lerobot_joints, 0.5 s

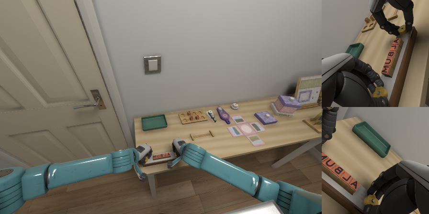R joints 12 31 -47 112 -3 -71 58, 389 -155 42, 0 1 -100, 100 -4 0, 17, tips 14 32 123, 23 63 125, 6 65 125. L joints 52 25 -95 99 17 -53 58, 390 7 42, 0 0 -100, -80 60 0, 17, tips 16 -32 124, 25 -64 125, 6 -64 125. Torso joints 429. Base. Head -11 44. Camera 113 -16 669, 70 -14 -70, -20 -98 0
{"right_j1.pos": 11.8, "right_j2.pos": 31.1, "right_j3.pos": -47.5, "right_j4.pos": 111.7, "right_j5.pos": -2.5, "right_j6.pos": -71.4, "right_j7.pos": 57.5, "right_grip.pos": 18, "right_thumb_x.pos": 14.1, "right_thumb_y.pos": 32.0, "right_thumb_z.pos": 123.5, "right_index_x.pos": 23.3, "right_index_y.pos": 62.6, "right_index_z.pos": 124.7, "right_middle_x.pos": 6.0, "right_middle_y.pos": 65.0, "right_middle_z.pos": 125.1, "left_j1.pos": 52.4, "left_j2.pos": 24.9, "left_j3.pos": -94.9, "left_j4.pos": 99.3, "left_j5.pos": 17.2, "left_j6.pos": -52.5, "left_j7.pos": 58.4, "left_grip.pos": 18, "left_thumb_x.pos": 16.3, "left_thumb_y.pos": -32.2, "left_thumb_z.pos": 123.6, "left_index_x.pos": 24.5, "left_index_y.pos": -64.2, "left_index_z.pos": 124.8, "left_middle_x.pos": 6.0, "left_middle_y.pos": -64.0, "left_middle_z.pos": 124.7, "t1.pos": 428.8, "forward.pos": 0.0, "left.pos": 0.0, "turn_left.pos": 0.0, "pan.pos": -11.2, "tilt.pos": 44.5}

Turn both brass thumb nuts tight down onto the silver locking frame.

{"right_j1.pos": 9.6, "right_j2.pos": 15.8, "right_j3.pos": -43.0, "right_j4.pos": 106.5, "right_j5.pos": -20.0, "right_j6.pos": -91.8, "right_j7.pos": 75.8, "right_grip.pos": 2, "right_thumb_x.pos": 13.7, "right_thumb_y.pos": 35.2, "right_thumb_z.pos": 122.5, "right_index_x.pos": 23.2, "right_index_y.pos": 60.7, "right_index_z.pos": 123.8, "right_middle_x.pos": 5.4, "right_middle_y.pos": 63.2, "right_middle_z.pos": 124.4, "left_j1.pos": 69.9, "left_j2.pos": 24.1, "left_j3.pos": -113.0, "left_j4.pos": 92.4, "left_j5.pos": 48.4, "left_j6.pos": -24.5, "left_j7.pos": 23.1, "left_grip.pos": 3, "left_thumb_x.pos": 16.5, "left_thumb_y.pos": -34.8, "left_thumb_z.pos": 122.6, "left_index_x.pos": 24.0, "left_index_y.pos": -62.3, "left_index_z.pos": 123.9, "left_middle_x.pos": 6.0, "left_middle_y.pos": -62.6, "left_middle_z.pos": 123.8, "t1.pos": 427.8, "forward.pos": 0.0, "left.pos": 0.0, "turn_left.pos": 0.0, "pan.pos": -11.2, "tilt.pos": 44.4}
